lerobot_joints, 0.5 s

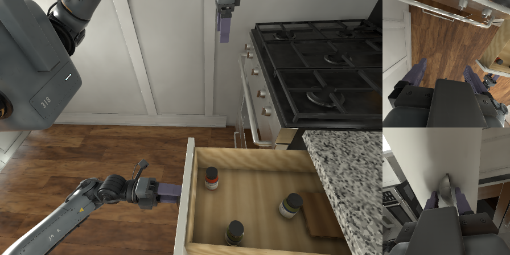R joints 6 50 -68 122 73 -21 109, 461 -247 790, 100 -7 -5, -5 1 -100, 44. L joints 131 0 -146 48 -85 65 119, 613 190 1085, 0 0 -100, 0 -100 0, 94. Torso joints 585. Base. Camera 530 -481 1323, -6 69 -72, 100 2 -6
{"right_j1.pos": 5.8, "right_j2.pos": 49.5, "right_j3.pos": -68.5, "right_j4.pos": 122.4, "right_j5.pos": 72.8, "right_j6.pos": -20.7, "right_j7.pos": 108.9, "right_grip.pos": 46, "left_j1.pos": 130.7, "left_j2.pos": 0.5, "left_j3.pos": -146.4, "left_j4.pos": 48.5, "left_j5.pos": -84.8, "left_j6.pos": 64.8, "left_j7.pos": 118.9, "left_grip.pos": 100, "t1.pos": 584.9, "forward.pos": 0.0, "left.pos": 0.0, "turn_left.pos": 0.0}

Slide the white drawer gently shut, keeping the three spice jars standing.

{"right_j1.pos": 9.4, "right_j2.pos": 47.5, "right_j3.pos": -63.3, "right_j4.pos": 116.3, "right_j5.pos": 64.4, "right_j6.pos": -24.6, "right_j7.pos": 113.9, "right_grip.pos": 0, "left_j1.pos": 130.7, "left_j2.pos": 0.3, "left_j3.pos": -146.8, "left_j4.pos": 48.2, "left_j5.pos": -84.7, "left_j6.pos": 65.1, "left_j7.pos": 118.7, "left_grip.pos": 100, "t1.pos": 585.1, "forward.pos": -0.1, "left.pos": 0.0, "turn_left.pos": 0.0}
